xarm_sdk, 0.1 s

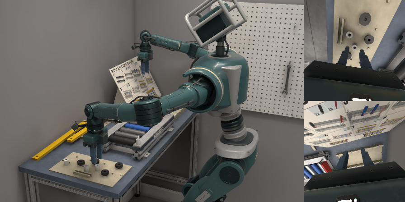R 540 -342 1020, 0 -1 -100, -2 -100 1, 38. L 401 427 861, -1 0 -100, -1 -100 0, 32. Base. Camera -318 1537 1586, 37 -86 -34, -92 -40 1
right.set_servo_cartesian([539.7, -341.7, 1019.9, 179.5, -0.2, -1.2])
right.set_gripper_position(293)
left.set_servo_cartesian([401.3, 427.2, 861.1, -179.9, 0.3, -0.3])
left.set_gripper_position(245)
base.move(0.0, 0.0, 0.0)

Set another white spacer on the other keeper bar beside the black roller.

right.set_servo_cartesian([539.8, -341.6, 1019.9, 179.5, -0.2, -1.2])
left.set_servo_cartesian([401.3, 427.2, 853.1, -179.9, 0.3, -0.3])
